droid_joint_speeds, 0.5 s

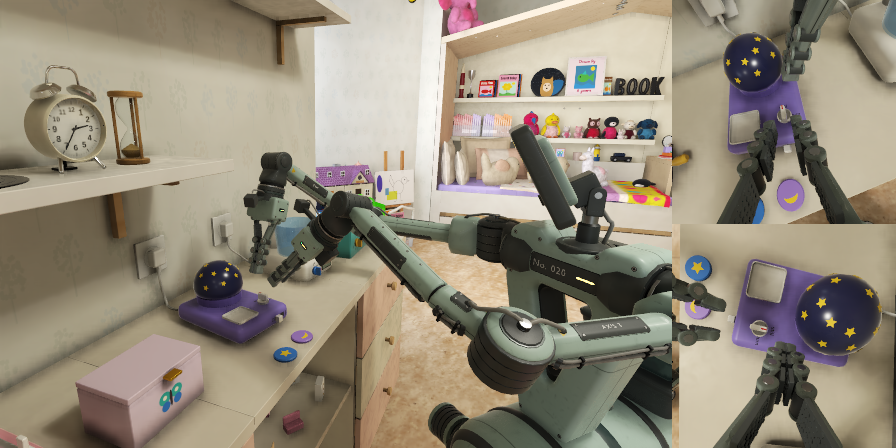R joints 86 56 -51 78 -96 106 -13, 629 -379 832, 27 18 -95, 56 -83 0, 0. L joints 89 -6 -66 75 -115 71 22, 598 -288 836, 39 -59 -71, -83 -55 0, 19. Torso joints 121. Camera 799 483 1159, -38 -89 -25, -92 39 0

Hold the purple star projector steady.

[-0.07, 0.01, -0.01, 0.03, -0.01, -0.07, 0.03, 1.00, -0.03, -0.04, -0.03, -0.08, -0.03, -0.06, -0.04, 0.84, 0.000]
